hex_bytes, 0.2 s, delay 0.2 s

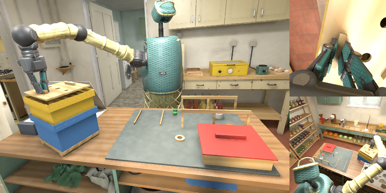R -492 184 708, 1 100 1, 57 -2 82, 14. Base. Camera 497, -2 34 94, 100 7 0

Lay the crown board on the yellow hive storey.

7FA80784E800800800F11800800800
